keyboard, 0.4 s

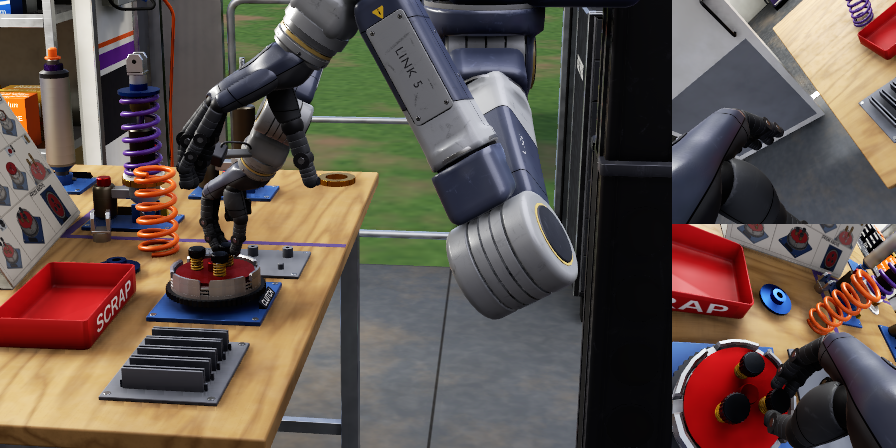R -169 515 1611, 0 100 1, -73 0 69, 19, tips 16 30 125, 23 64 125, 6 64 125, -10 41 65, -21 39 59. L -86 275 1088, 0 100 0, 99 0 -15, 96, tips 15 12 123, 21 -106 124, 4 -106 125, -13 -107 122, -28 -104 102. Base. Camera 603, 0 29 96, 100 1 0

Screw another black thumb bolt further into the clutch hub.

R> a1 f1 e13 x18 thumb 2 19 -9 index -1 -12 -4 middle -1 -12 -5 ring -1 0 -4 little 1 0 -2
